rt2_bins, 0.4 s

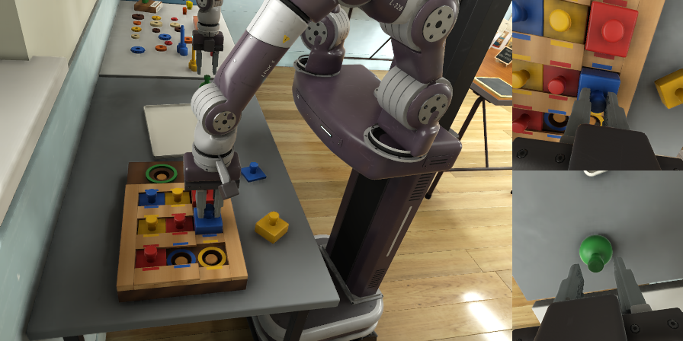R 300 -479 77, 0 1 -100, 99 -12 0, 40. L 444 187 89, -1 -7 -100, -99 12 0, 20. Base. Camera 588 718 603, -32 -73 -60, -94 31 12

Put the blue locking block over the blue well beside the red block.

0 128 128 128 128 128 128 146 127 125 123 140 126 128 165 128 128 128
